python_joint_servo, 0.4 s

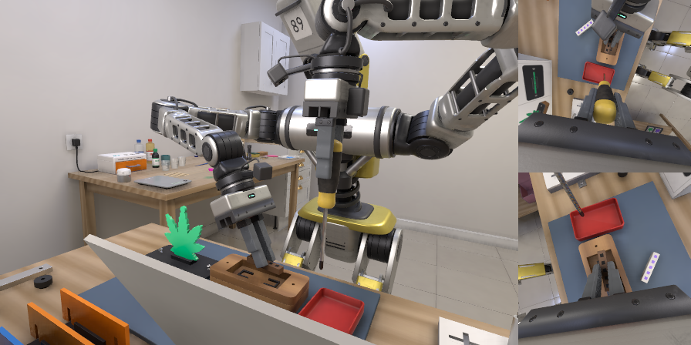R joints 95 29 -102 103 -80 50 -16, 429 21 76, 4 50 -87, 100 -7 1, 13. L joints 130 31 -111 97 124 -88 152, 419 121 244, -1 -1 -100, -100 -5 1, 29. Torso joints 294. Base. Camera 839 275 314, -82 -54 -18, -55 83 3
right.servo_j([1.659, 0.503, -1.781, 1.795, -1.399, 0.879, -0.275])
right.gripper.move(0.013)
left.servo_j([2.261, 0.546, -1.931, 1.693, 2.156, -1.540, 2.650])
left.gripper.move(0.029)
torso.move(0.294)
base.move(0.000, 0.000, 0.000)

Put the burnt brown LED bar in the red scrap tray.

right.servo_j([1.724, 0.374, -1.844, 1.821, -1.633, 0.819, 0.283])
right.gripper.move(0.000)
left.servo_j([2.363, 0.728, -1.943, 1.660, 2.162, -1.712, 2.482])
left.gripper.move(0.019)
